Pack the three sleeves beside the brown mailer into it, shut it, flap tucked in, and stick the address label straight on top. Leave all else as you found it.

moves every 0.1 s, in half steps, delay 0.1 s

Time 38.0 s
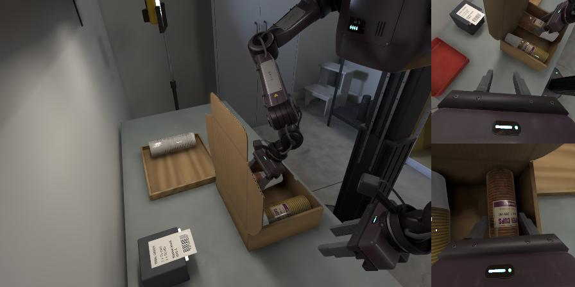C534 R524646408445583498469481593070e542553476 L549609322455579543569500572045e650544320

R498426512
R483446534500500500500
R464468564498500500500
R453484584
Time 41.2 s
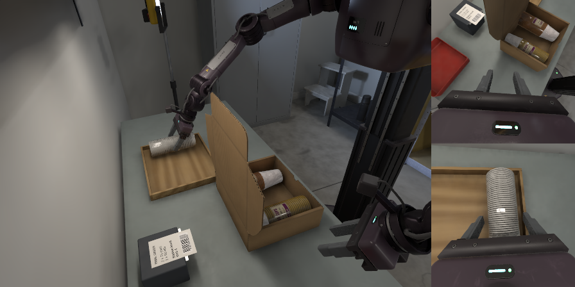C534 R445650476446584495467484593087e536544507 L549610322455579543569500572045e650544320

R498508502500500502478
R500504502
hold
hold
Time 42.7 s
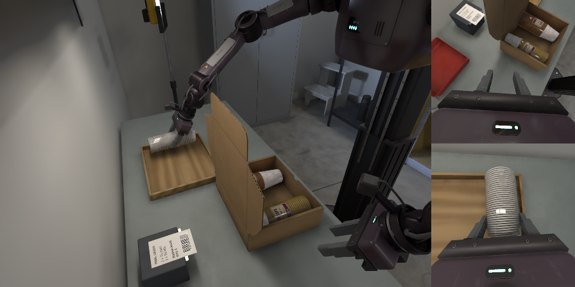C534 R447642474445583495467484593070e535536515 L549609322455579543569500572045e650544320

R585472472494502497500
R595482469492500497500
R598482468492500499500
R600482468494500497500
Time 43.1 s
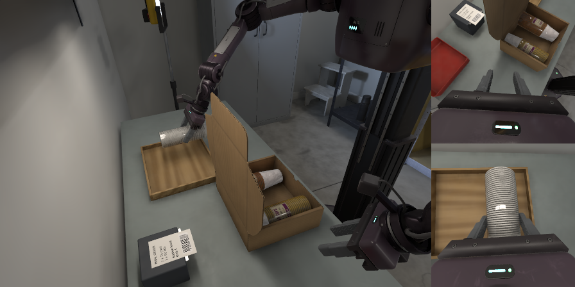C534 R465636468446584492468489594070e538531526 L550609322455579543569500572045e650544320

R600482468494500497500
R600484468492502497500
R600484468492502497500e506496511
R600482468494500497500
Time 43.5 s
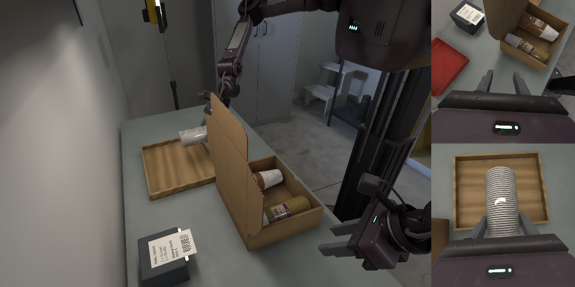C534 R487632461448584488469494595070e541530532 L550609322455579543569500572045e650544320

R598482466494500499500
R595486459494500499500
R586488448496500497500
R573492430496500497500
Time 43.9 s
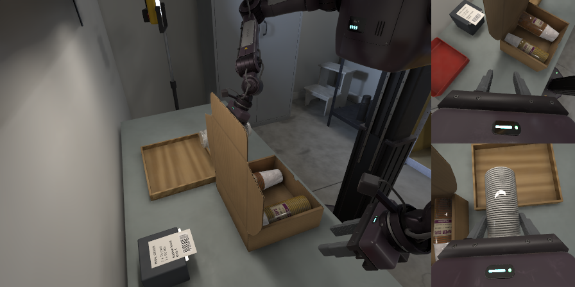C534 R508629452449584484469498595070e540532531 L550609323455579543569500572045e649544320

R558496418
R546498408e475540407
R536500404e480540398
R530502403e491540396
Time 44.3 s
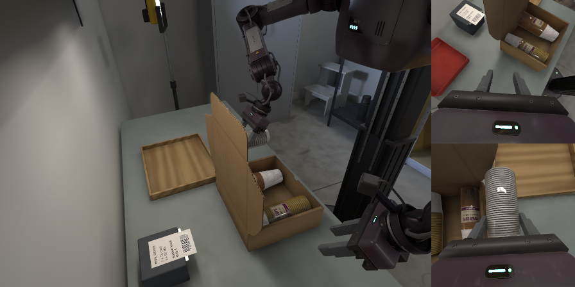C534 R520628432450585483468500595070e536541512 L549610322455579543569500572045e649544320

R530502403e501538397
R532500404e509534398
R532500404e515528399
R530500407
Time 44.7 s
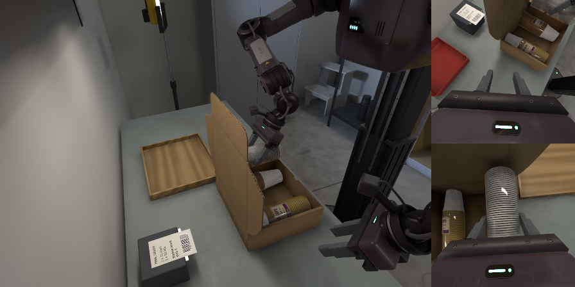C534 R526629410450585484468500595070e537549489 L550609322455579543569500572045e650544320

R527500413
R522500432
R517498454
R509498479
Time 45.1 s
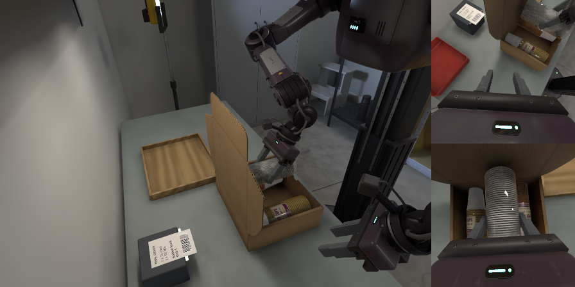C534 R531630393449585484469499595070e542551474 L550610322455579543569500572045e650544320

hold
hold
hold
hold
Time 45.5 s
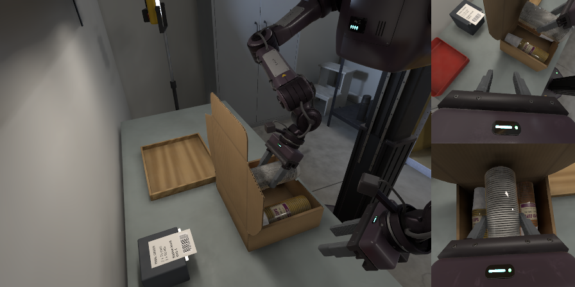C534 R532630391450585483469500595070e542551473 L549609323455579543569500572045e650544320

hold
hold
R500498502
hold
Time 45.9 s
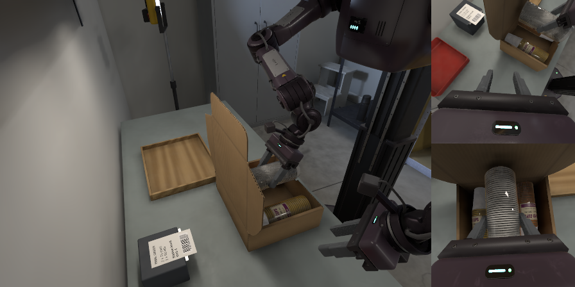C534 R532630391449585484468500595070e542551473 L550609322455579543569500572045e650544320

hold
hold
R490514499
R479532495
